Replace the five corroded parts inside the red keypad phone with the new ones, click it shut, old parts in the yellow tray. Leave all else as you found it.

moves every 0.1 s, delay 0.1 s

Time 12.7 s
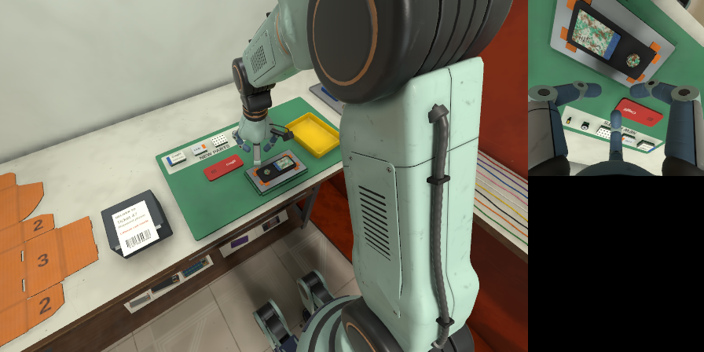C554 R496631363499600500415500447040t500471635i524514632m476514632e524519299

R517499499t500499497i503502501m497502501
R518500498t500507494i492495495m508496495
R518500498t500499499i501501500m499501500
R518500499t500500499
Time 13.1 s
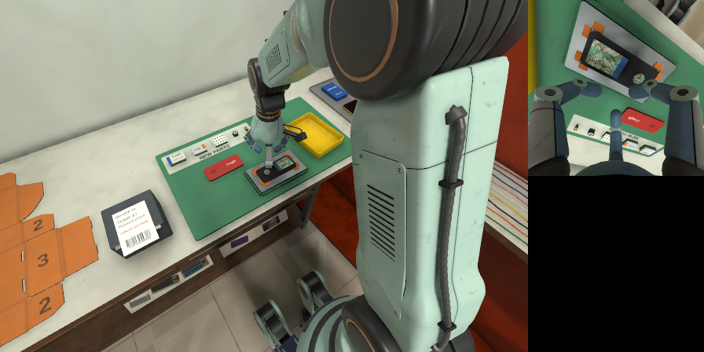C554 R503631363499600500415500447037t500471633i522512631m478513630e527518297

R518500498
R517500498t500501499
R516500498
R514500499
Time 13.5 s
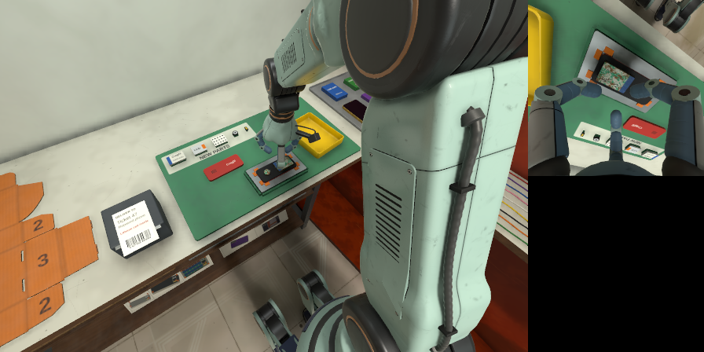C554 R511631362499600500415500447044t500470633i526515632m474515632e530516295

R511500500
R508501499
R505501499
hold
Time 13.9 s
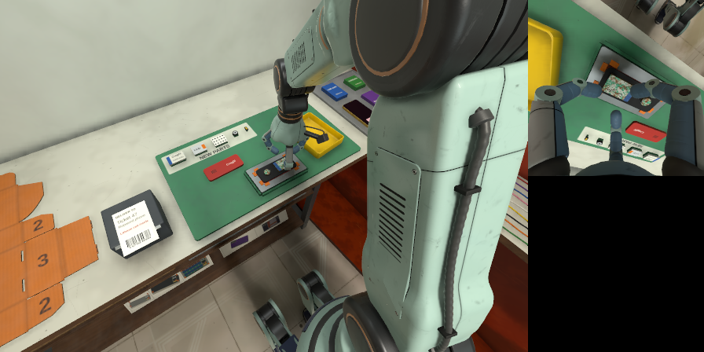C554 R515632361500600500415500447044t500470633i526515632m474515632e531516295

hold
hold
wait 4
R500505500
R500510500
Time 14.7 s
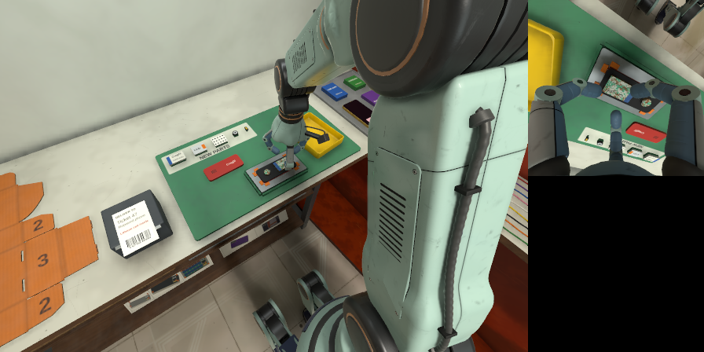C554 R516632362500600500415500447044t500470633i526515632m474515632e531516295

R500513500500499500500
R500513500
R500510500
R500506500
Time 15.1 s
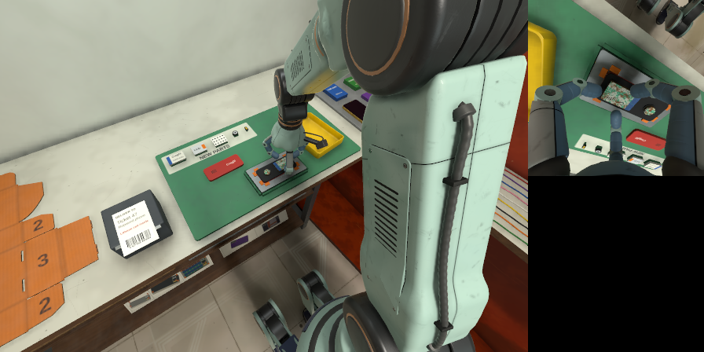C554 R516637362500600500416500447044t500470633i526515632m474515632e530517298

hold
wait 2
Rt500506500i491495500m508495500
hold
Rt500506500i496497500m504497500
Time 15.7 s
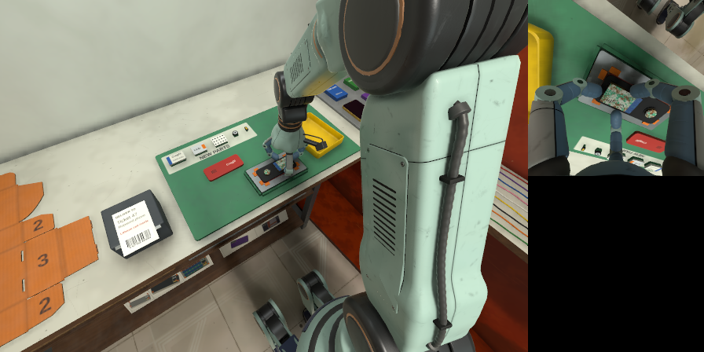C554 R516638362500600500416500447042t500471633i525514633m475514633e530518298

Rt500504500i500500499m500501499
hold
Rt500499499i495498498m505498498
Rt500500498i492496497m508496497
Rt500501498i491496496m508495496
R500499500
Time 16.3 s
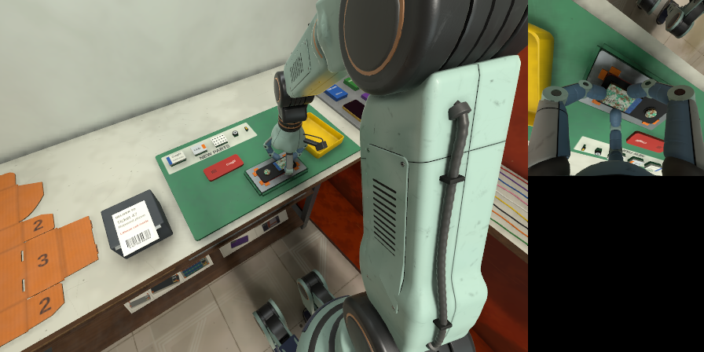C554 R516638362500600500416500447035t500476632i523511633m477512633e530518298

R500497500m508497496
R501492501
R502486502
R509484509500499500500
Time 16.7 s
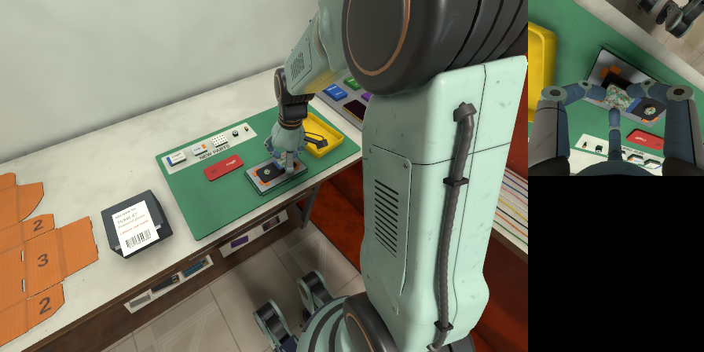C554 R516636362500600500416500447034t500476632i523511633m477511633e531517298

R518488520500497500500
R526494529500497500500m509499497
R530498534500497499500
R532500536500497499500
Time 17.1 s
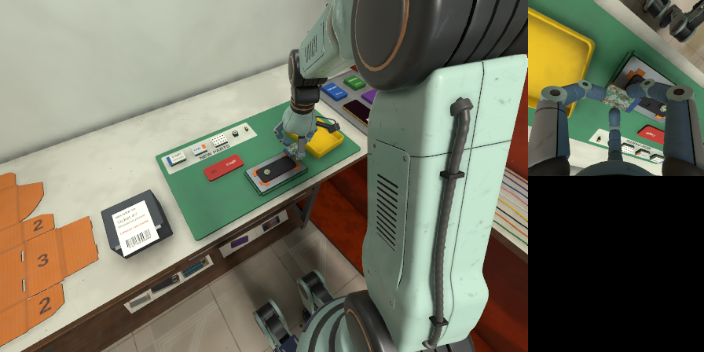C554 R525631372500600500418500443034t500476632i523511633m477511633e533518300

R533501537500498500500
R529507533500498500500m509499496
R523518525500497500500
R514522515i491497496
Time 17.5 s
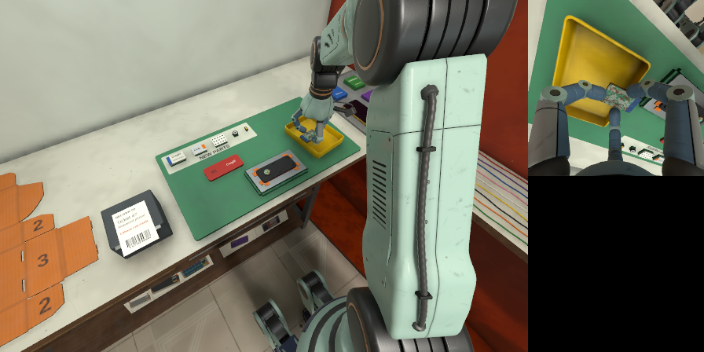C554 R538634386500600499420499440034t500476632i523511633m477511633e537525311

R506520507501498499500
R501515502
R499509499
R499505499
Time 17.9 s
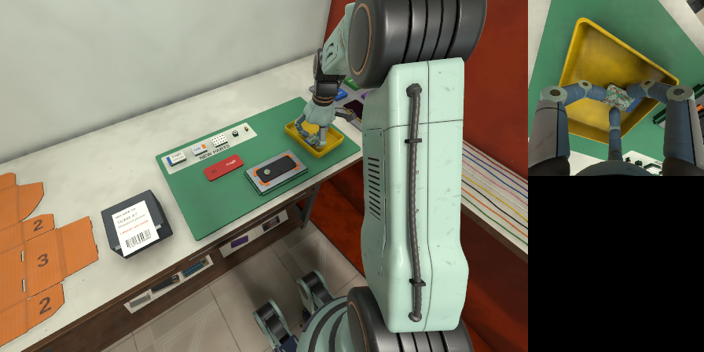C554 R541641389500600500421500438034t500476632i523511634m477511633e538530318

hold
Rm509500496
R500500500m508498497
Ri491498496
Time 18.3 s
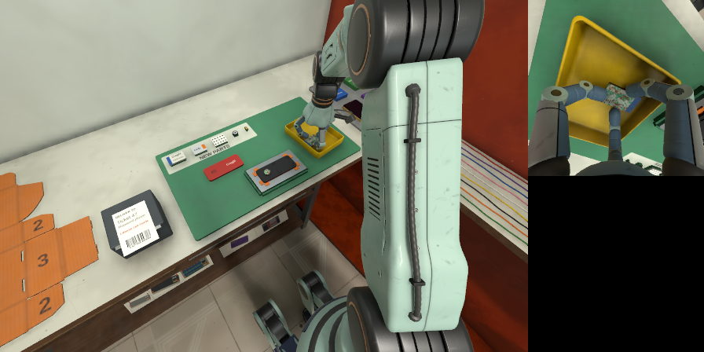C554 R540642389500600500421500438033t500478631i523510633m477511633e538531318

Ri492498496m507498497
Rt500497501i495501498m504500498
R500497500t500494502i500504499m499503499
R500493500t500492502i503505500m497505500
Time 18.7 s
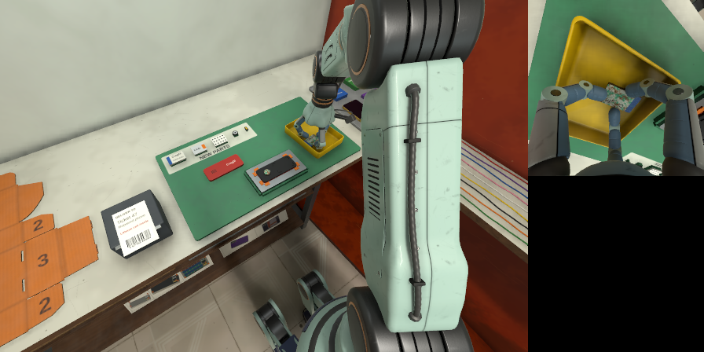C554 R540642389500600500421500438033t500477631i523510633m477511633e538531318

R500490500i503505499
R500487500t500497500
R500488500i501501500m499501500
hold
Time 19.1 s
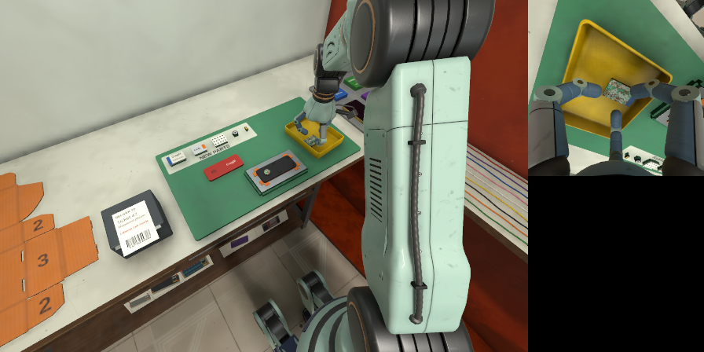C554 R540637389500600500421500438044t500470633i526515632m474515633e538529316

hold
hold
R500497500t500507500i496497500m505497500
R499493499t500509500
R495489496t500505500i495497500
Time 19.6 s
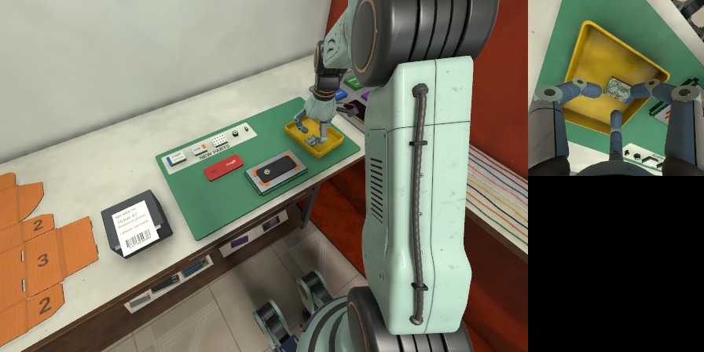C554 R540636389500600500421500438042t500471632i525515633m475515633e538528315

R490488491500501500500t500503500i495497500m504497500
R481492482500502500500t500500499i496498498m504497498
R473496474500502500500t500509494i486492490m515491490
R467499469500502500500t500501499i495497498m505497498
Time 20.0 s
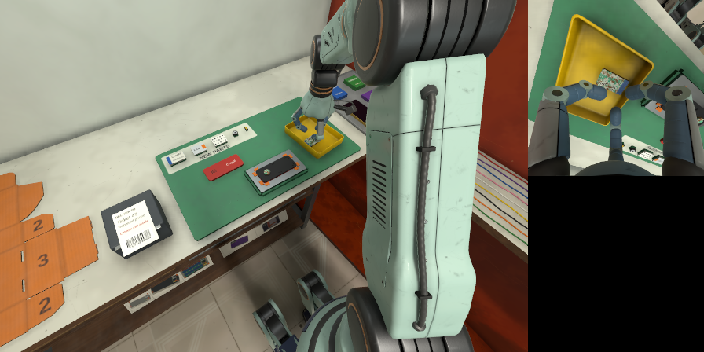C554 R536632385500600500420500439029t500477632i520511633m480511633e536525310

R464500466500502501500t500508496i487493493m512493493
R463500466500502501500t500496503i506504505m493504505
R464500466499503500500t500497503
R466500467
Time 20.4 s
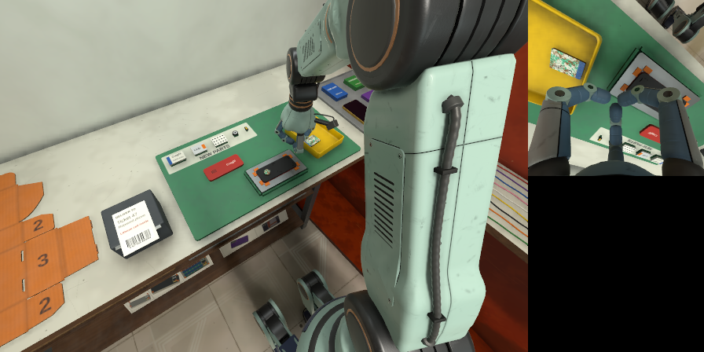C554 R520631371500600501419501442010t500483629i509506627m490505627e532519300

R468500470500502501500
R472500474500502501500i502501501
R479500480499502500500
R485501486499502500500
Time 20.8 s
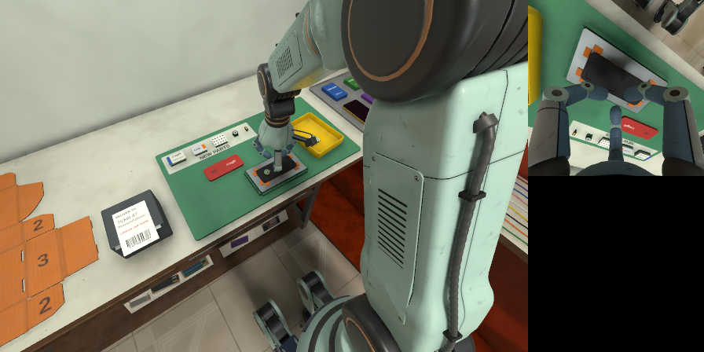C554 R506631357500600501417501445026t500479633i518511632m482510632e529515293

R491501492
R496501497
hold
R500500500
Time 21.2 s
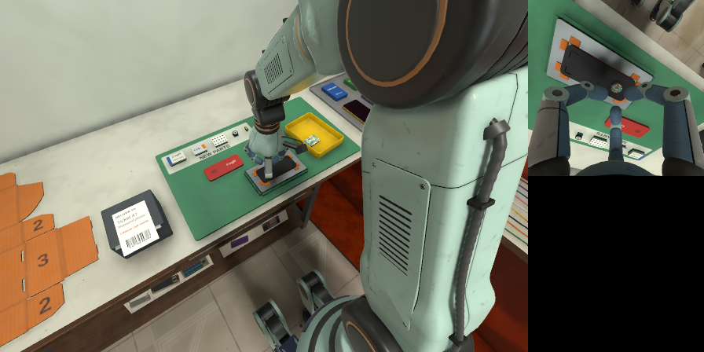C554 R502632353500600500416501446027t500479633i518511632m482510632e528515291

hold
hold
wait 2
R500505500
R500510499
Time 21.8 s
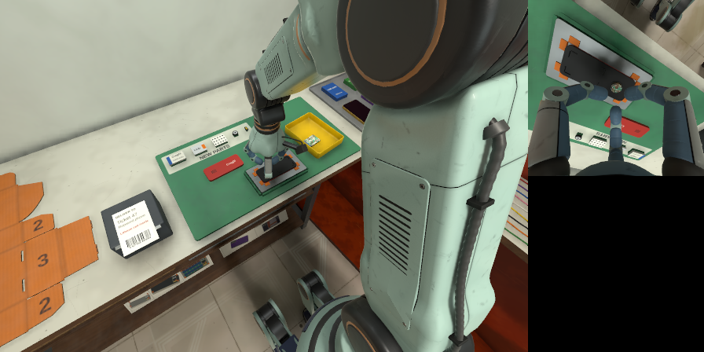C554 R502632353500600500416500446027t500479633i518511632m482510632e528515291

R500513499
R500513500500501500500
R500510500
R500506500
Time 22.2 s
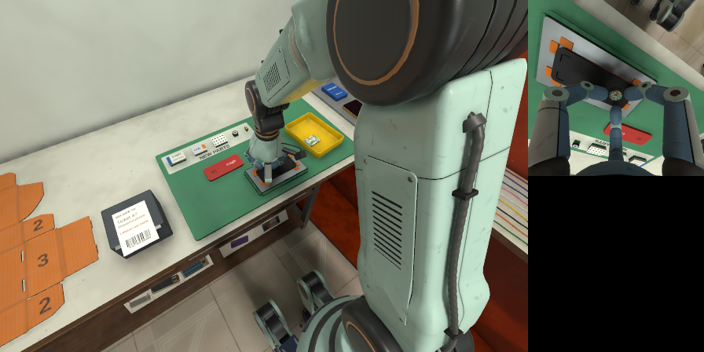C554 R502637353500600500415500447027t500479633i518511632m482510632e527516294

hold
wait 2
Rt500506500i496497500m504498500
hold
Ri496497500m504498500
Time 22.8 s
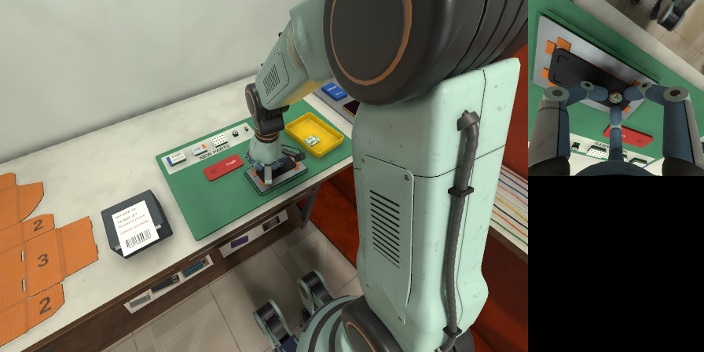C554 R502638353500600500415500447025t500480633i518511633m482510632e527517294

Rt500504500i496498500m504498500
Rt500504500i496498500m504498500
Rt500499500i499500500m501500500
Rt500501498i497499498m502499498
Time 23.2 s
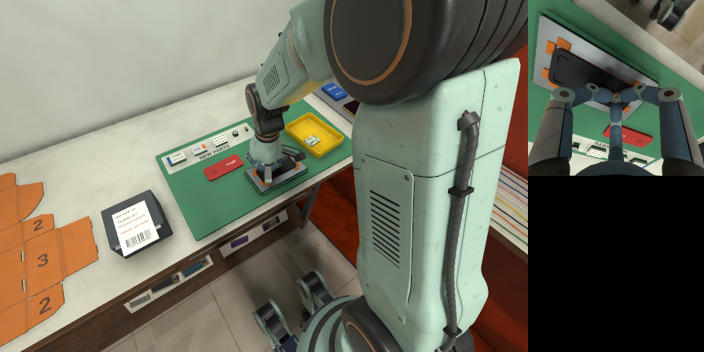C554 R502638353500600500415500447013t500486633i513507633m487507632e527517294

Rt500502497i495497496m504498496
R500499500t500505498i494496497m505497497
R500497500
R501492501
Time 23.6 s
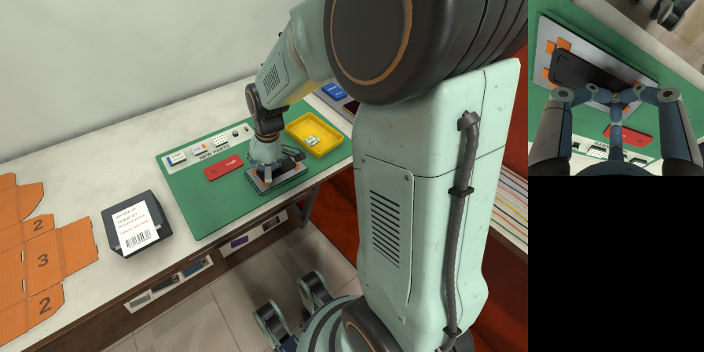C554 R502638353500600500415500447013t500485632i512507632m487507632e527517294

R502486502500499500500i494496496
R506485509500498500500
R514489520500498500500t500504497
R522493530500498500500
